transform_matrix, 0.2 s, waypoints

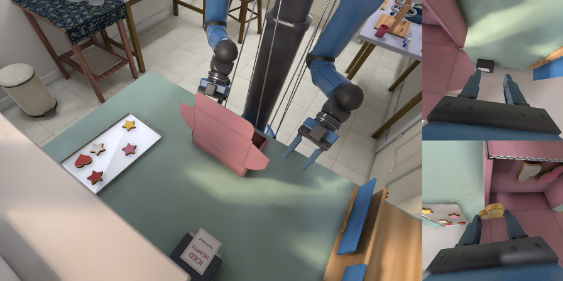R 393 -94 119, 66 4 -75, -9 100 -2, 51. L 440 233 166, 77 -21 -60, 26 96 0, 50. Base. Camera 847 146 722, -51 -23 -83, -48 88 5
right matrix: -0.751 -0.085 0.655 0.393 -0.076 0.996 0.043 -0.094 -0.656 -0.018 -0.754 0.119; gripper: 0.051
left matrix: -0.580 0.263 0.771 0.440 0.157 0.965 -0.211 0.233 -0.800 -0.002 -0.601 0.166; gripper: 0.050
base: 0.000 0.000 0.000

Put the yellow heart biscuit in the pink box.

right matrix: -0.741 0.055 0.669 0.405 0.032 0.998 -0.046 -0.056 -0.671 -0.013 -0.742 0.100; gripper: 0.049
left matrix: -0.580 0.263 0.771 0.441 0.156 0.965 -0.212 0.233 -0.800 -0.002 -0.601 0.166
